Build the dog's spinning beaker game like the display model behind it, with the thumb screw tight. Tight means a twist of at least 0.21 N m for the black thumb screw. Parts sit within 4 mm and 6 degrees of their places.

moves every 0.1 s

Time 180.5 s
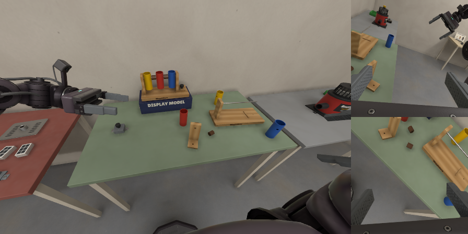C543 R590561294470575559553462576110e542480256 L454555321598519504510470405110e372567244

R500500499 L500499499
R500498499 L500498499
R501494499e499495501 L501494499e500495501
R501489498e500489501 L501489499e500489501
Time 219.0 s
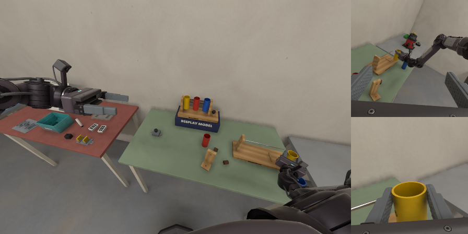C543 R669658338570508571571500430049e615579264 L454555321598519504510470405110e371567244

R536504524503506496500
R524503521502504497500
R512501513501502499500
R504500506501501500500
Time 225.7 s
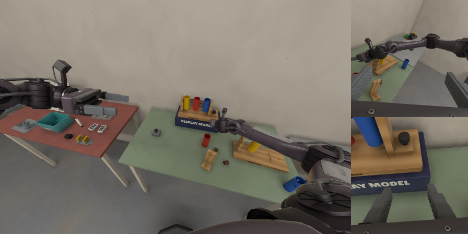C543 R569651396518565574597500477053e605582284 L455555321598519504510470405110e372567243

hold
hold
hold
B500498500
B499493500
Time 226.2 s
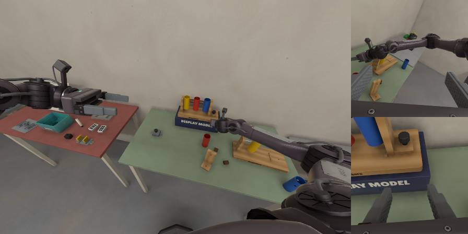C543 R569651396518565574597500477053e605582285 L455555321598519504510470405110e372567243

B497485500
B496476500
B494468499
B493462499
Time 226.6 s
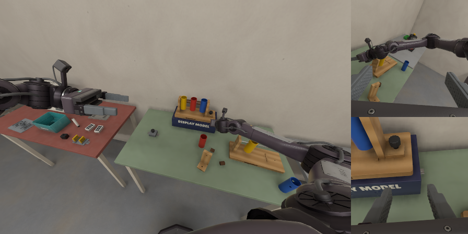C543 R570651396518564574597499477053e609582285 L455555321598518504510470405110e376567244

B492456499
B492450499
B491446499
B490444499
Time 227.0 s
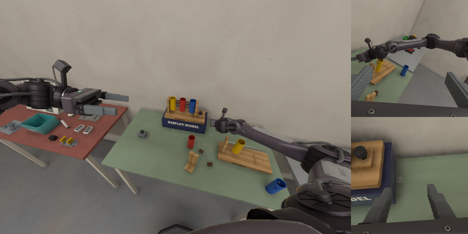C543 R570651396518564574597499477053e608582285 L455555321598519504510470405110e375567244

B490442498
B490440498
B490440499
B490442499
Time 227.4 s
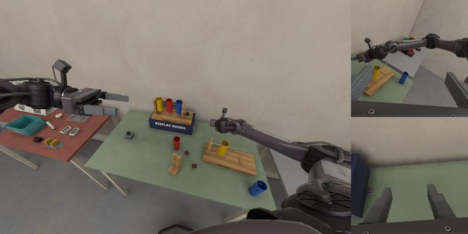C543 R569651396518565574597500477053e608582285 L455555321598519504510470405110e375567244

B490444499
B491447499
B492452499
B492458499
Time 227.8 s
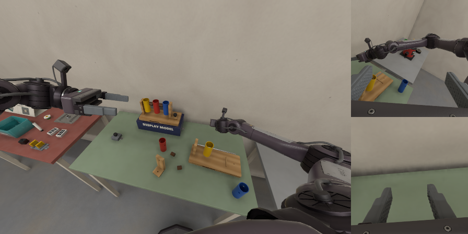C543 R569652396517565574597500477053e604582284 L454555321598519504510470405110e371567243

B493463499
B495470499
B496478499
B497486500
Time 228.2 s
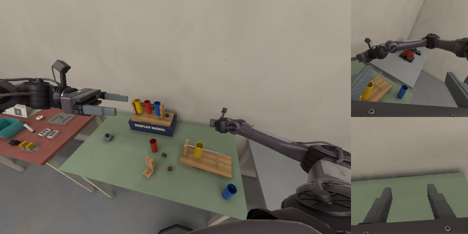C543 R568652396517565574597500477053e603582284 L454555321598519504510470405110e370567243

B499493500
hold
hold
hold
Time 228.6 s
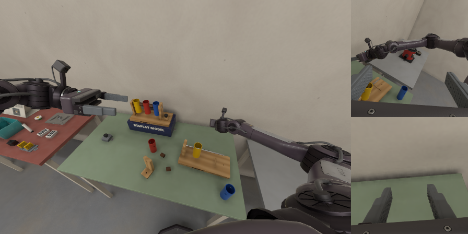C543 R569651396518565574597500477053e604582285 L454555321598519504510470405110e372567243

hold
hold
R495498496500498500500 L501499498
R486496493499495500500
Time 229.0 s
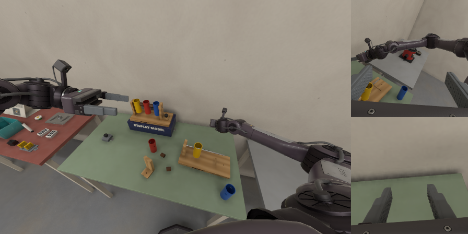C543 R568651396517565574598500478053e604582284 L455555321598519504510470405110e372567243

R474494488497490500500
R463492484496486501500
R455491480495483501500
R451492478494481500500
